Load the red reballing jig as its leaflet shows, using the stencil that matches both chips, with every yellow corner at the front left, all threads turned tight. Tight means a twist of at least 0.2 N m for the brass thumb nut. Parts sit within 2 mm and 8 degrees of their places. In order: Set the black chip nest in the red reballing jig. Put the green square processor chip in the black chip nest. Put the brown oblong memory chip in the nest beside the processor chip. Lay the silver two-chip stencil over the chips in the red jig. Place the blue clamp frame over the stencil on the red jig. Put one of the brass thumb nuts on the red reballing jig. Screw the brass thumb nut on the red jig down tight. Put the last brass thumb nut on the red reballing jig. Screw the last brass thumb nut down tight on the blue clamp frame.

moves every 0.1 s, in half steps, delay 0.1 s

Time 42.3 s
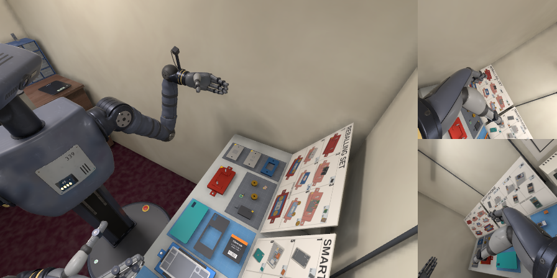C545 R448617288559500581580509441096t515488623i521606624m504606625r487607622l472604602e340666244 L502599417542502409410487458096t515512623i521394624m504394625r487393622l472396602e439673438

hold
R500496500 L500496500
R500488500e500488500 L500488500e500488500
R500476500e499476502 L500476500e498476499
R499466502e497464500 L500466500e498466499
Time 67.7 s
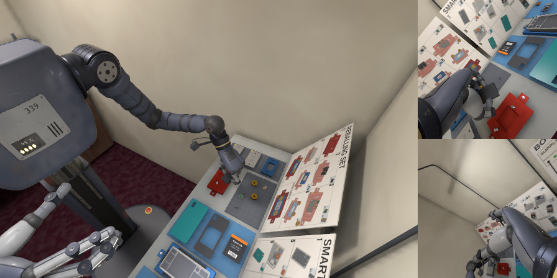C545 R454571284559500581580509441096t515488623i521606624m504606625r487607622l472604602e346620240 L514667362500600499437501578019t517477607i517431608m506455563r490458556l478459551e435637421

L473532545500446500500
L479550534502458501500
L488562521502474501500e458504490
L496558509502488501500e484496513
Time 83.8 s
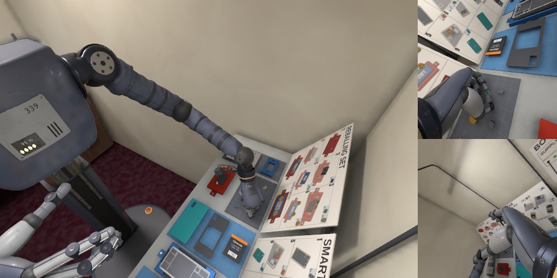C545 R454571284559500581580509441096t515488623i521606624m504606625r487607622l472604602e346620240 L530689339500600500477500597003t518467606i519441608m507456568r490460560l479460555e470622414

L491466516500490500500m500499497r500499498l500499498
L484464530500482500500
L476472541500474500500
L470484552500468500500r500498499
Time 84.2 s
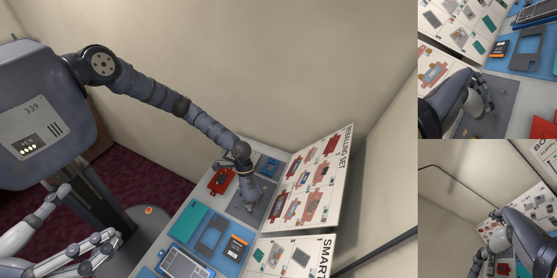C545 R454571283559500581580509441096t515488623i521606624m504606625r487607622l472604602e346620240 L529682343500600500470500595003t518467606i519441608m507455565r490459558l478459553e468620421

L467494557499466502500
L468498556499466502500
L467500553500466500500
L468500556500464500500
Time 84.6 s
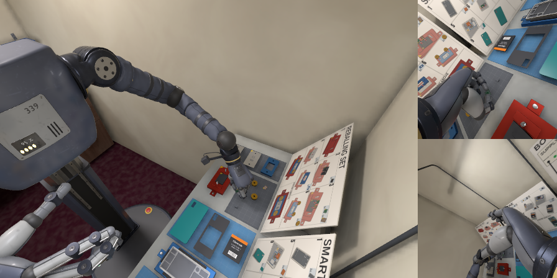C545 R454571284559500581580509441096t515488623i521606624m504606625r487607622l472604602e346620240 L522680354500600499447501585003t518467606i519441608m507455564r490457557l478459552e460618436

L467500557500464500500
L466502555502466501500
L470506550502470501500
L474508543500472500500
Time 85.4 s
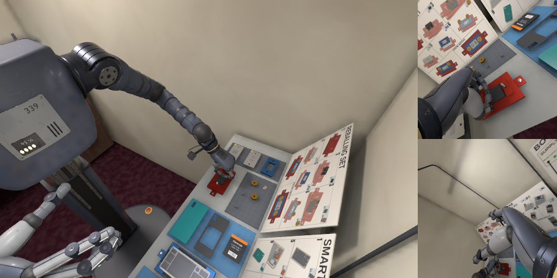C545 R454571284559500581580509441096t515488623i521606624m504606625r487607622l472604602e346620240 L510682375500600499416501554003t518467606i519441608m507455564r490457557l478459552e437619447

hold
hold
hold
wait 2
L499504502
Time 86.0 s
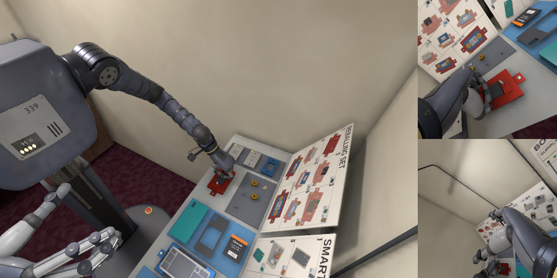C545 R454571284559500581580509441096t515488623i521606624m504606625r487607622l472604602e346620240 L510684375500600500415500553003t518467606i519441608m507455564r490457557l478459552e436620447

L499506502
hold
hold
hold
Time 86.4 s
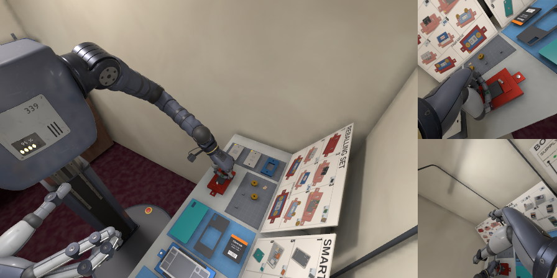C545 R454571284559500581580509441096t515488623i521606624m504606625r487607622l472604602e346620240 L510685375500600500415500553003t518467606i519441608m507455564r490457557l478459552e436620447

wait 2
Lt500499500i501503499
Lt500501500i500501500
Lt500502500i500498500
Lt500503501i499496500
Lt500502500i499495500m500500502r500501501l500500501
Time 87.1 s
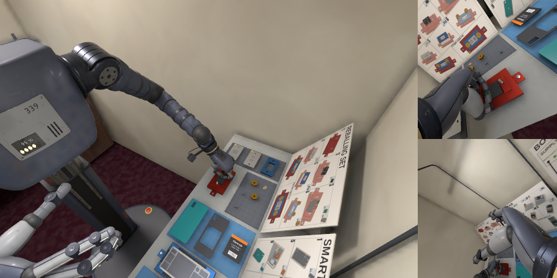C545 R454571284559500581580509441096t515488623i521606624m504606625r487607622l472604602e346620240 L510685375500600500415500553004t518468606i519441608m507455564r490457557l478459552e436620447

Lm500501505r500502504
L498500499501500496500m500501507r500500504l501502503
L498502499503500490500r500500503l501502503
L500502500504500491500m500500503r500500503l501502503
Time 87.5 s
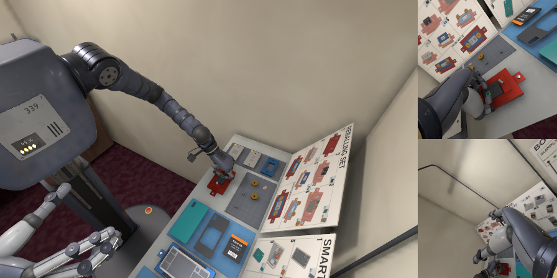C545 R454571284559500581580509441096t515488623i521606624m504606625r487607622l472604602e346620240 L510685375501600500415501553008t518470606i518437608m507456569r490459560l478460554e435621446

L501502498l500500502
L504502498t500499500
L504502498r500501501l500499501
L503502500
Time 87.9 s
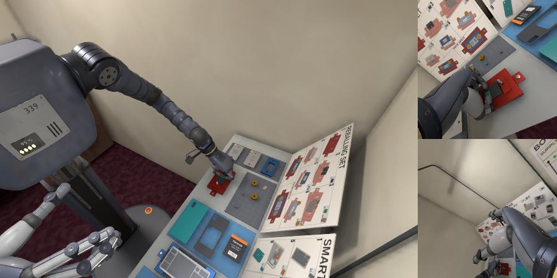C545 R454571284559500581580509441096t515488623i521606624m504606625r487607622l472604602e346620240 L510685375506600502415504553008t518470606i518437608m507456572r490459563l479461557e434622445

Lt499500500l500500501
hold
hold
L504490498500496500500
L510478497500492500500t499505502i499495500m500500501r500500501
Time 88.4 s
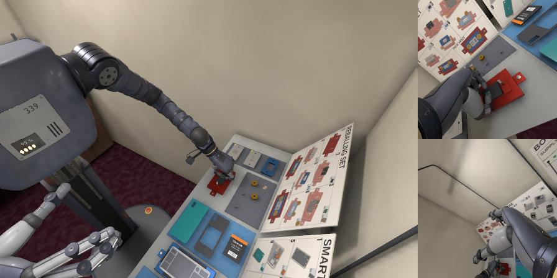C545 R454571284559500581580509441096t515488623i521606624m504606625r487607622l472604602e346620240 L510685375506600502415504553007t517469606i518437608m507456572r490460564l478461558e434622445

L522474493499480502500t500505501m500500502l501500501
L538478488499466502500t500504500r500500502
L552488483499454502500i500499500l500500501
L560494481499446502500l500500501
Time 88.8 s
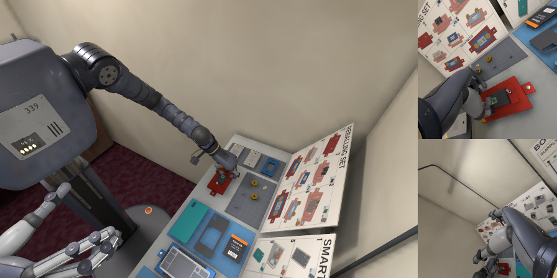C545 R454571284559500581580509441096t515488623i521606624m504606625r487607622l472604602e346620240 L515681373504600502408503540014t517473607i517432608m507456573r490460565l479461559e434627439

L565496480500442500500
L565498480500440500500
L565500480499440502500
L565500480499440502500
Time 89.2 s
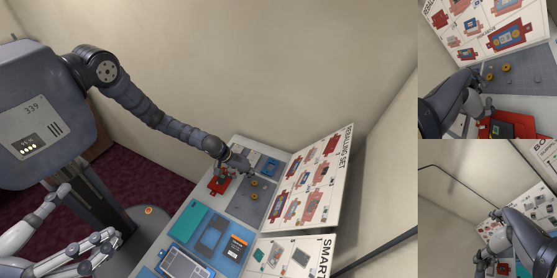C545 R454571284559500581580509441096t515488623i521606624m504606625r487607622l472604602e346620240 L529680369502600502400502497014t517474606i517432608m507456574r490460566l479461559e439637418

L565500480500442500500
L563500481498442499500m500500501e559488407
L557502482498446499500
L550504484500454500500
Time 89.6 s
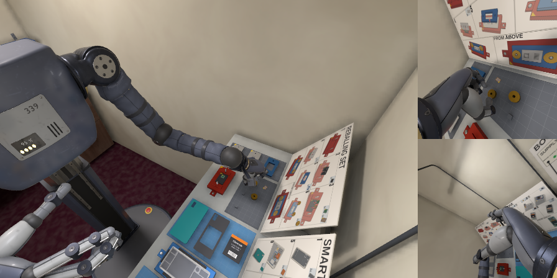C545 R454571283559500581580509441096t515488623i521606624m504606625r487607622l472604602e346620240 L543680365501600500411501454014t517474606i517432608m507456574r490460566l479461559e451638395

L538506488500466500500
L527508492501476498500
L515512496500484500500
L507512500
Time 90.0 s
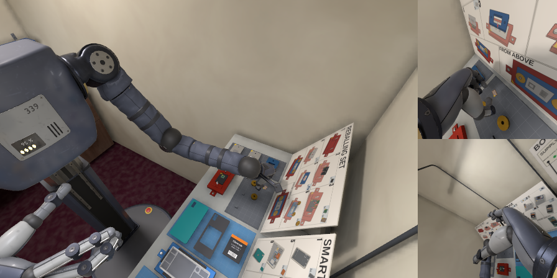C545 R454571283559500581580509441096t515488623i521606624m504606625r487607622l472604602e346620240 L552682362500600500427501431014t517474606i517432608m507456575r490460566l479461559e461632382

L502508501
hold
L500500500
hold
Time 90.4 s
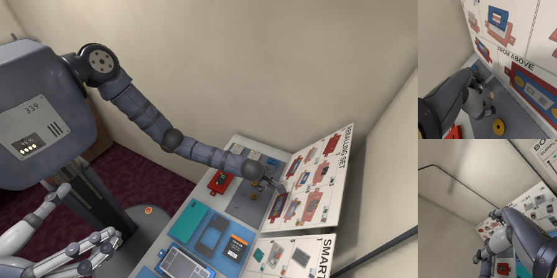C545 R454571284559500581580509441096t515488623i521606624m504606625r487607622l472604602e346620240 L553683362500600500429500429014t517474606i517432608m507456575r490460566l479461559e462631381

L500500500
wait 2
L500506500
L500514500
L500518500
L500520500
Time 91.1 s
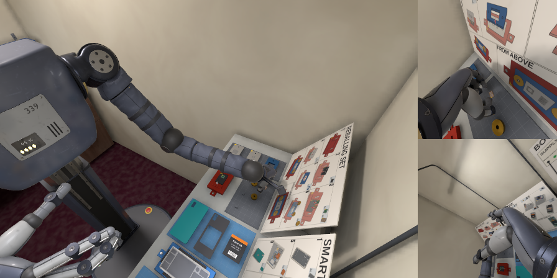C545 R454571284559500581580509441096t515488623i521606624m504606625r487607622l472604602e346620240 L553685362500600500429500429014t517474606i517432608m507456575r490460566l479461559e462631381

L500518500
L501512498
L500508500
L500504500
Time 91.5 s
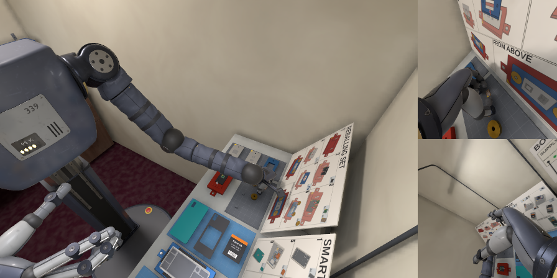C545 R454571284559500581580509441096t515488623i521606624m504606625r487607622l472604602e346620240 L553689362500600500429500429014t517474606i517432608m507456575r490460566l479461559e462631380

hold
hold
Lt500496500i500504500
Lt500495500i500505500
hold
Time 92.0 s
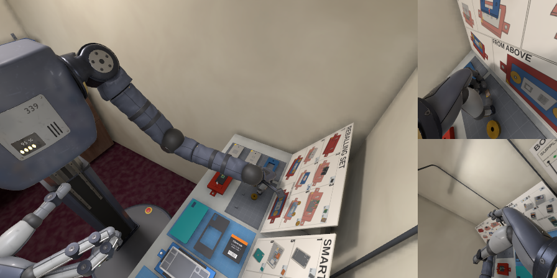C545 R454571284559500581580509441096t515488623i521606624m504606625r487607622l472604602e346620240 L553689362500600500429500429012t517472607i517434607m507456575r490460566l479461559e463631380

Li500505501
Li500505501
Lt500498500
Li500503500
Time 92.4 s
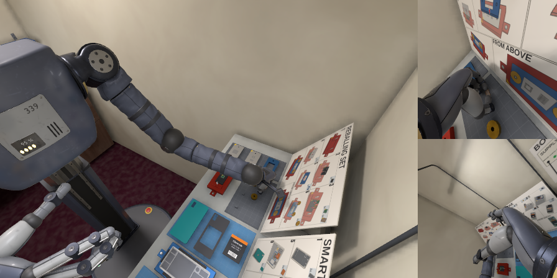C545 R454571284559500581580509441096t515488623i521606624m504606625r487607622l472604602e346620240 L553689362500600500429500429006t517469607i518440608m507456575r490460566l479461559e463631380

Lt501499499i501502499m500500499
Lt501498498i501504498m500500497r500500497l500500498
Ll501500497
Lt500496498i500505498m500500497
Lm500500497r500500497l501499497
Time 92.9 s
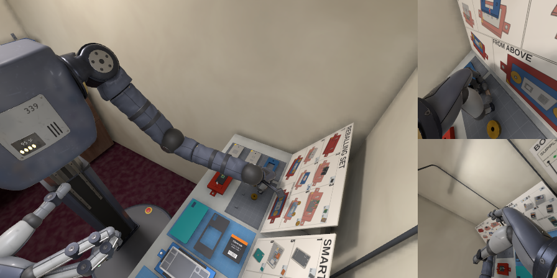C545 R454571284559500581580509441096t515488623i521606624m504606625r487607622l472604602e346620240 L553689362500600500429500429005t518469607i518440608m507456572r490460563l479461557e462631380

Li501505498m500500497
L498500499m500500497r500500497l500500498
L498490499m500500497r500500497l500500498
L497476500500504500500
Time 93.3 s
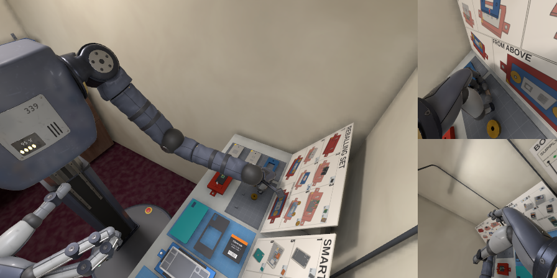C545 R454571284559500581580509441096t515488623i521606624m504606625r487607622l472604602e346620240 L553689362500600500429500429005t518468607i518440608m507456568r491460560l479461555e462631380

L482462504500516500500m500500497r499499498l500499499
L464460509500530500500
L446470513500546500500
L434484514500556500500m500499499r500499499l500499499e436530594
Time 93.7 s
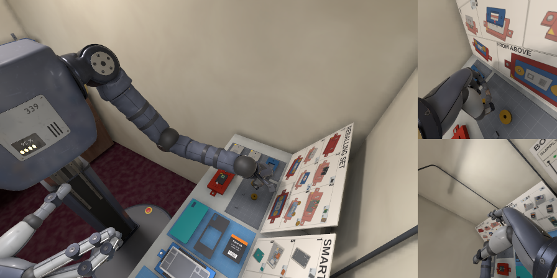C545 R454571283559500581580509441096t515488623i521606624m504606625r487607622l472604602e346620240 L547681363500600500418500442005t518468607i518440608m507456565r490459558l479460553e457635386

L429494514500562500500
L428500512500564500500
L426502514499562502500
L428500515499562502500
